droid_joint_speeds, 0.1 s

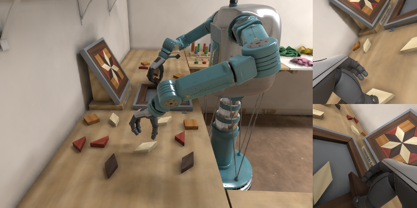R joints 58 32 -70 116 34 -72 42, 452 -46 70, 0 0 -100, 82 57 0, 35, tips 15 20 124, 21 70 126, 4 70 125. L joints 66 83 -81 84 118 -38 -48, 464 497 63, 0 0 -100, -87 50 0, 52, tips 15 -13 124, 21 -80 125, 4 -80 125. Torso joints 296. Base. Camera 390 1122 519, 5 -88 -47, -100 -5 0

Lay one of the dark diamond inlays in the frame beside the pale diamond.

[0.06, -0.34, -0.23, -0.17, -0.01, 0.10, -0.18, 0.78, 0.000, 0.000, 0.000, 0.000, 0.000, 0.000, 0.000, 0.000, 0.000, -0.10, -0.16, 0.04, -0.42, 0.27, -0.13, -0.47, 0.46, 0.000, 0.000, 0.000, 0.000, 0.000, 0.000, 0.000, 0.000, 0.000, -0.001, 0.000, 0.000, 0.00]
